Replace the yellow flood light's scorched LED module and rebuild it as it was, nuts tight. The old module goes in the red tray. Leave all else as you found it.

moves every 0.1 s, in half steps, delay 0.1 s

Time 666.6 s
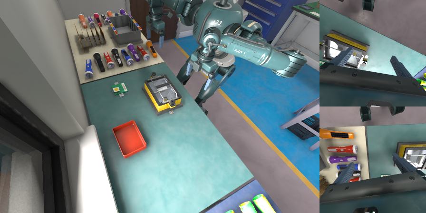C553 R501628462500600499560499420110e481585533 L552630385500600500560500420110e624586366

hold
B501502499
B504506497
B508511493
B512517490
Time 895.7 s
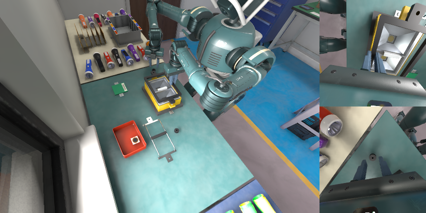C553 R501666454500600500598500482035e497601528 L527653404498600500409498458011e551596332

L503486499
L500486500
L500492500
hold
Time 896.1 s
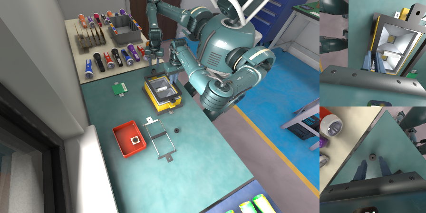C553 R501666454500600500598500482035e497601528 L527651404500600500410500457011e551595332

hold
hold
L500508500
L499514502
L497512501
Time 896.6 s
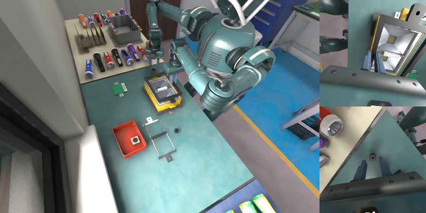C553 R501665454500600500598500482035e497601528 L527652404500600500409500457011e551595332

L496506498
L500504496498498499500
hold
L504504497
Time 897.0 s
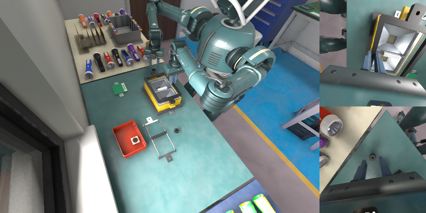C553 R501666454500600500598500482035e497601528 L527653404499600500410499457011e551596332

hold
L504502500
L504502502
L503502504
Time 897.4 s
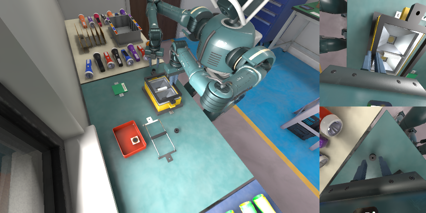C553 R501666454500600500598500482035e497601528 L527653404499600500410499457011e551596332

hold
L500502504
L498502504
L496502503
L496502500
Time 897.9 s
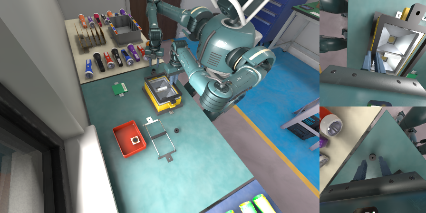C553 R501665454500600500598500482035e497601528 L527653404499600500410499456011e551596332

hold
L499504497
hold
L502504496
hold
L503506499
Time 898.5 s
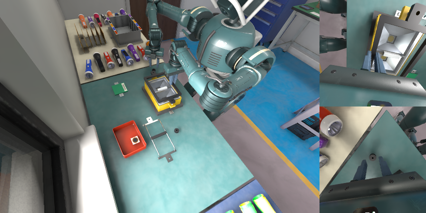C553 R501666454500600500598500482035e497601528 L527653404499600500410499457011e551596332

hold
hold
hold
L503494499
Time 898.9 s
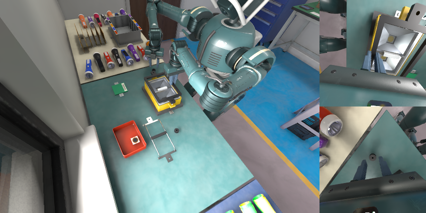C553 R501666454500600500598500482035e497601528 L527653404498600500410498457011e551596332

L503486499
L500486500
hold
hold
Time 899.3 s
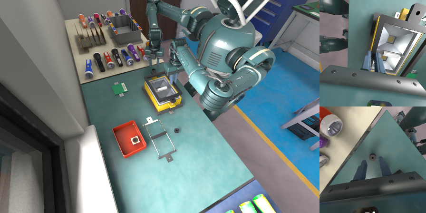C553 R501666454500600500598500482035e497601528 L527651404500600500410500457011e551595333

hold
L500498500
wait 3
L500508500
L500514500
L498512499
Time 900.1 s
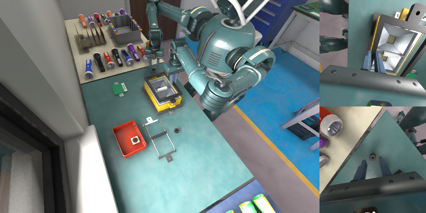C553 R501666454500600500598500482035e497601528 L527652404500600500410500457011e551596333

L496506498
hold
L499504497
hold
L501504498
L503504499
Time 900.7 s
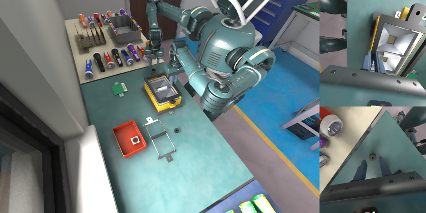C553 R501665454500600500598500482035e497601528 L527653404499600500410499457011e551596332

hold
L503502504
hold
L500498504
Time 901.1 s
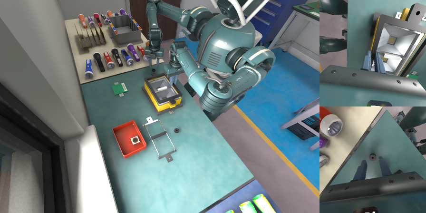C553 R501666454500600500598500482035e497601528 L528654404500600500410500457011e551597332

L497498505
L496498505
hold
L494498504502502501500
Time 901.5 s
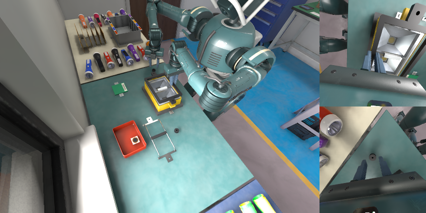C553 R501665454500600500598500482035e497601528 L527654404500600499410500456011e550597333

hold
L493500501
hold
L495500502
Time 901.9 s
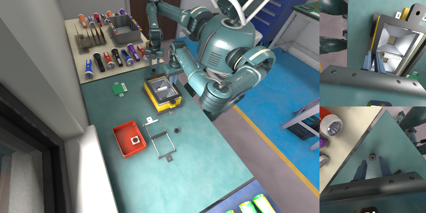C553 R501665454500600500598500482035e497601528 L527654404501600500410501457011e550597333

L497500501
hold
L498502504
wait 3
L497508501
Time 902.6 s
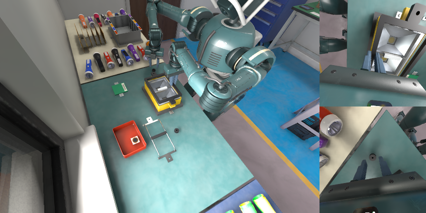C553 R501665454500600500598500482035e497601528 L527654404500600500410500457011e551597332

L497516501
L499518502
L498516504500500500517
L498510504
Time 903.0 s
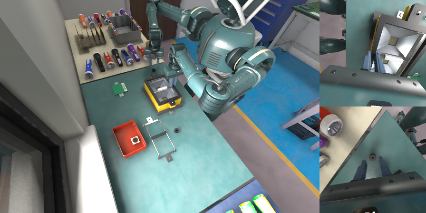C553 R501666454500600500598500482035e497601528 L527657404500600500410500457011e550599332

L497504501
hold
L501498498
L500480496e505480498
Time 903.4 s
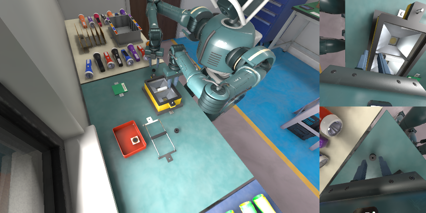C553 R501666454500600500598500482035e497601528 L527658404501600500410500457028e550599333

L497462488500496500500
L487460458500482500500
L480472426500470500503
L475484408502464501500
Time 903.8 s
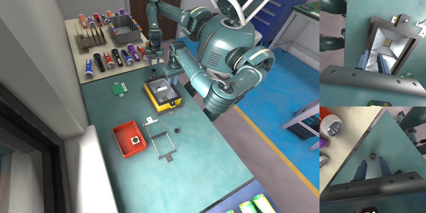C553 R501666454500600500598500482035e497601528 L525651398500600500414500449028e553595330

L475494404500464500500
L474500401500462500500
L474502401500462500500
L473500403500462500500
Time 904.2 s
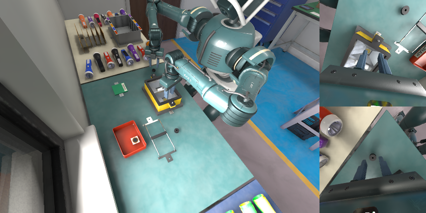C553 R501666454500600500598500482035e497601528 L520650377500600501431501427031e565596319

L473500403498462499500e541500475
L473500403497462501500e536498480
L473500403497462501500e533500482
L476502402500462500500
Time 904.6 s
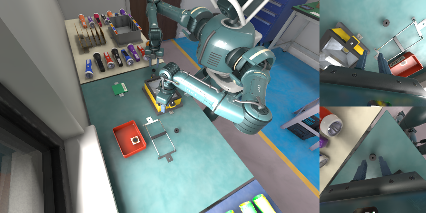C553 R501665454500600500598500482035e497601528 L514650356500600500454500411031e574597313

L475508404500464500500
L477528414500468500500
L481548429497472501500
L488554456497482501500
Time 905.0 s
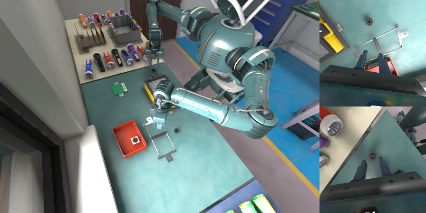C553 R501666454500600500598500482035e497601528 L508654336501600501479501402031e579599310

L496548485499488502500
L500528500500466500500
L499508502500438500500e497498501
L499500502500424500500e497494501
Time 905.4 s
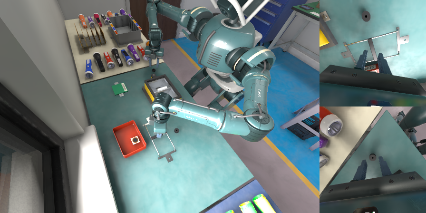C553 R501665454500600500598500482035e497601528 L507662333500600500501500400031e579604310

L500500500499426502500
L500502500499452502500
L500500500500482500500
hold
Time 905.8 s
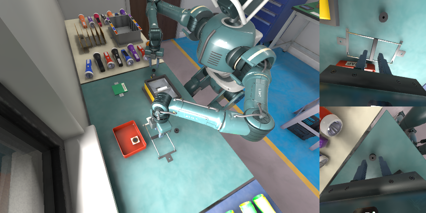C553 R501666454500600500598500482035e497601528 L507663333500600500542500409031e579603310

hold
hold
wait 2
L502520501
L504538500
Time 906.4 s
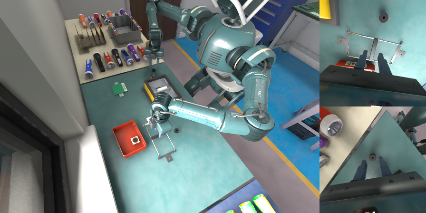C553 R501666454500600500598500482035e497601528 L507663333500600500543500409031e579603310

L503542499
L501534498
L500518500
L500506500
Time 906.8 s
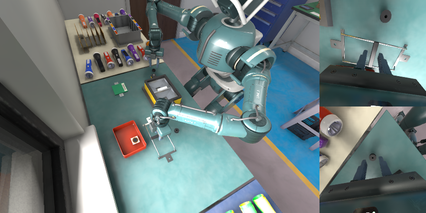C553 R501666454500600500598500482035e497601528 L508671333500600500543500409031e579607310

hold
L500500500500500500469
hold
hold
hold
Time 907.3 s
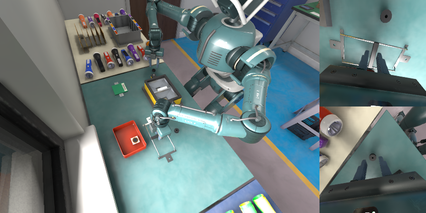C553 R501666454500600500598500482035e497601528 L508671333500600500542500409018e579607310

hold
hold
L500496500
L500472500
L499442502
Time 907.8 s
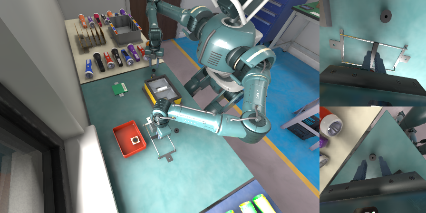C553 R501666454500600500598500482035e497601528 L508671333500600500542500409012e579607310

L499416511
L502404523e496456505
L504414553e487460509
L506438580e478468514
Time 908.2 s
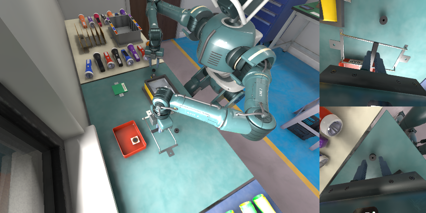C553 R501666454500600500598500482035e497601528 L508655335500600500543500409012e579600310

L506466598e469476518
L506486607
L508498613
L509500611
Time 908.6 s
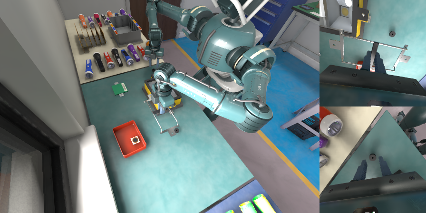C553 R501666454500600500598500482035e497601528 L510646355500600499542499409012e572595314

L509500611502500501500
L509500611
L507502610e445486549
L507504605
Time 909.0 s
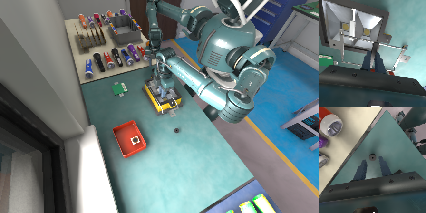C553 R501666454500600500598500482035e497601528 L512646379500600500543500410012e561594322

L506508580
L504512553
L501510525
hold
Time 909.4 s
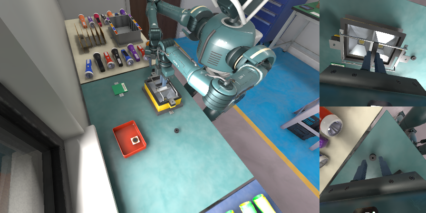C553 R501666454500600500598500482035e497601528 L513648397500600500543500410012e552593332

hold
L500498500
hold
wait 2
L501504498500498500500
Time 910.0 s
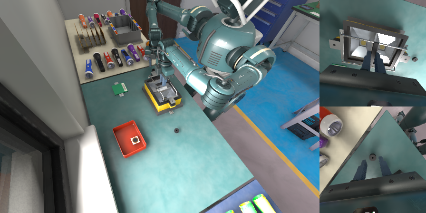C553 R501666454500600500598500482035e497601528 L513648398500600500543500409012e551593332

L501510498
L500512500
L500510500
L500508500
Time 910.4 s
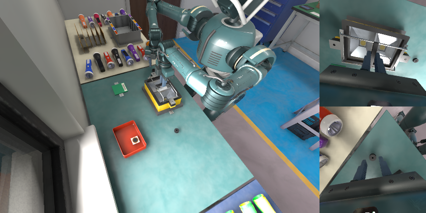C553 R501665454500600500598500482035e497601528 L513650398500600501543501410012e551594332

hold
hold
L500494500
L502484501
L501484503
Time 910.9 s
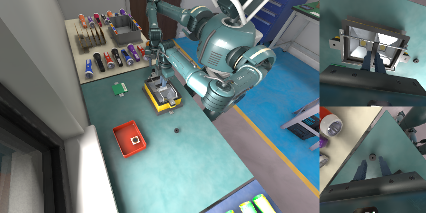C553 R501666454500600500598500482035e497601528 L513650397500600501543501410012e551594332

L500492500
hold
hold
hold
L500506500
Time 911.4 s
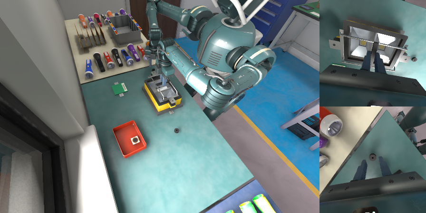C553 R501666454500600500598500482035e497601528 L513648398500600500543500410012e551593332

L500512500
L501514498
L500512500
hold
